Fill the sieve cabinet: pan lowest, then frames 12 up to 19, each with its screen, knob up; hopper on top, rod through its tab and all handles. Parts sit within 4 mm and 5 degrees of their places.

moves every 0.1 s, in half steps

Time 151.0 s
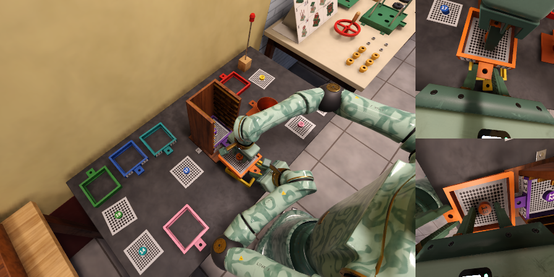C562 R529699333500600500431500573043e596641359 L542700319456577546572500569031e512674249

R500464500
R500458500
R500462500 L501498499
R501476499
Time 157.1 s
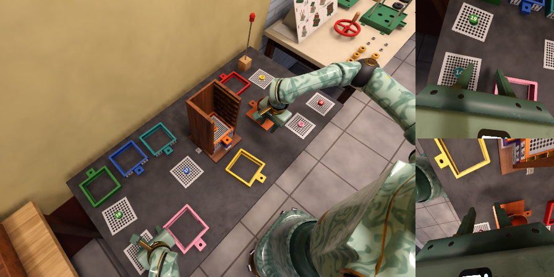C562 R557687360500600500431499573043e627635380 L445709262460581542572500569050e502639180

L447508435497500500500
L463506455497500500500
L481502477
hold
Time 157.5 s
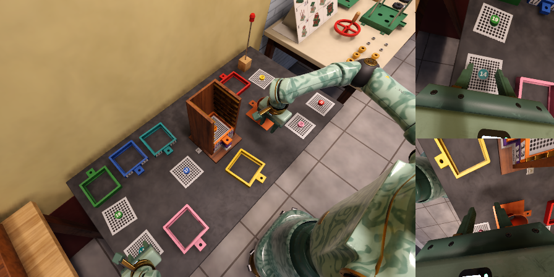C562 R557687360500600500431499573043e627635380 L437711251460582542572500569050e502638178

hold
hold
hold
hold
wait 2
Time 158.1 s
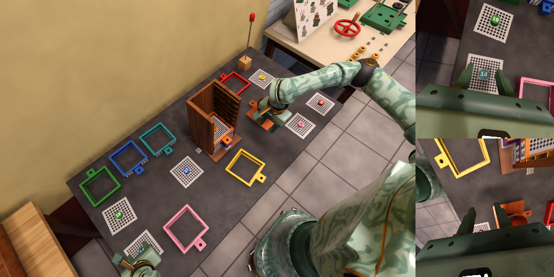C562 R557687360500600500431499573043e627635380 L437711251460582542572500569050e502638178

L504510502500498500500
L508522503
L511534503500498500500
L510540502
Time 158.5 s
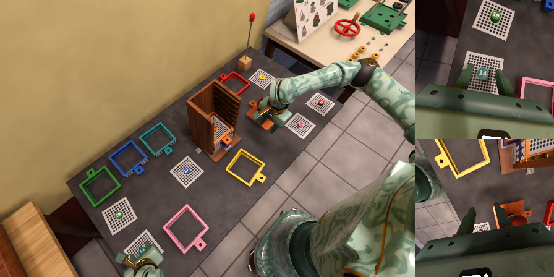C562 R557687360500600500431499573043e627635380 L438715252460582541571500570050e502640179

L506534503
L503522500
L501510499
hold
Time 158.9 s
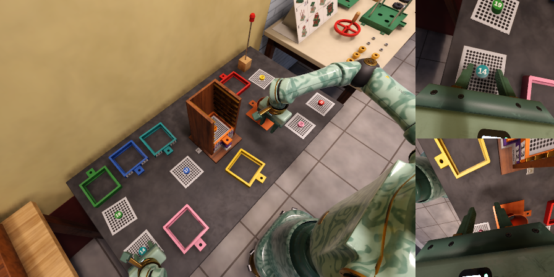C562 R557687360500600500431499573043e627635380 L439721252460582541571500570050e502642180

hold
L500498500500500500463
hold
hold
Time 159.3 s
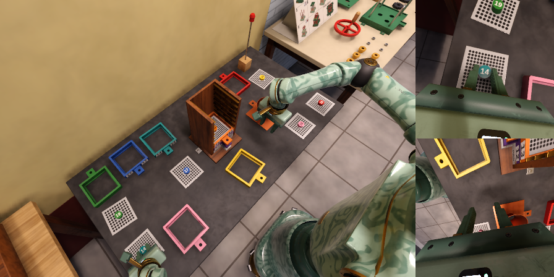C562 R557687360500600500431499573043e627635380 L439721252460582541571500570026e502642180

hold
L500496500
L500480500
L501460504500498500500
L501448524501498499500
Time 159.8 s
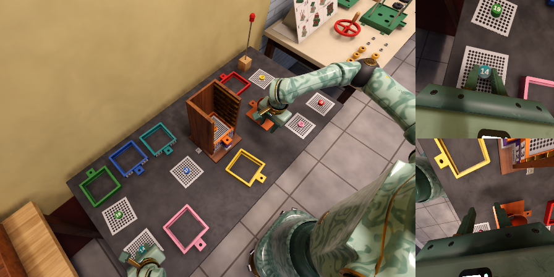C562 R557687360500600500431499573043e627635380 L439717253459582541571500571026e502641179

L500448550504496499500e488492517
L499464578506494500500
L500484596507494502500
L499494602508494500500
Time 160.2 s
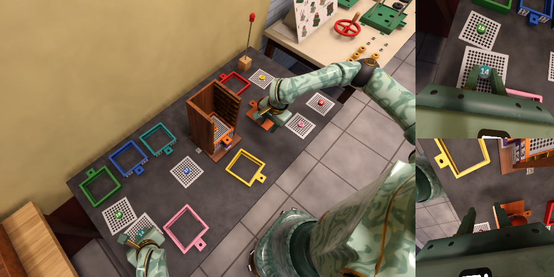C562 R557687360500600501431499573043e627635380 L438709267458581542568497573026e498642186

L499494602508494500500
L501494603510494502500
L501494603508494503500
L499494602507494502500
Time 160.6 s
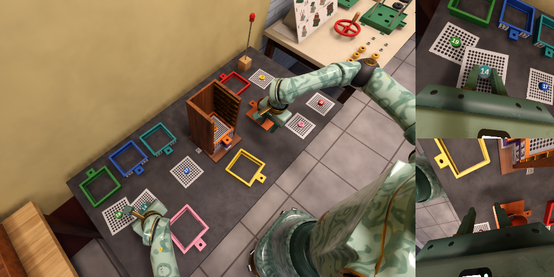C562 R557687360500600501431499573043e627635380 L438708290456578545565493576026e494649202

L499494602508492500500
L501494600508492500500
L501496592507494502500e502512584
L500494574506496503500e502504567
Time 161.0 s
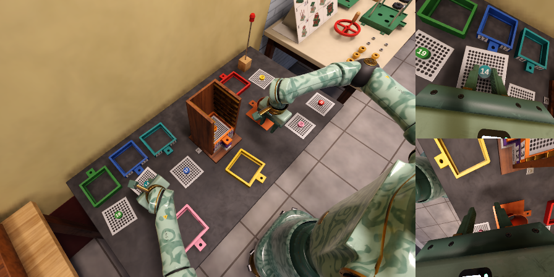C562 R557687360500600501431499573043e627635380 L438707311454575547561489579026e494653221

L500496550504498502500
L501498524503498500500
hold
hold
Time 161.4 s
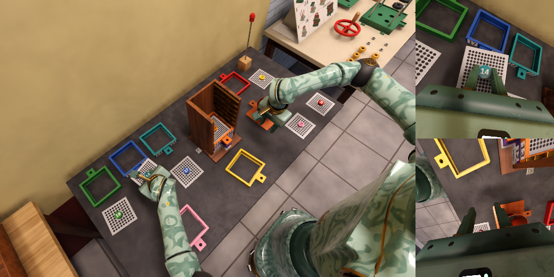C562 R557687360500600500431499573043e627635380 L438707318452574547559487579026e494654227

hold
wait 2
L500498497
hold
hold
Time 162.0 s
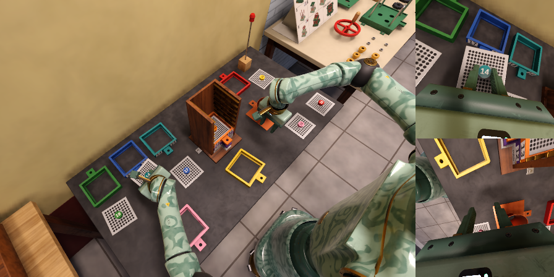C562 R557687360500600500431499573043e627635380 L438707318452574547560487579026e494654227

hold
B501500498
B504501494
B508502488
B512504482
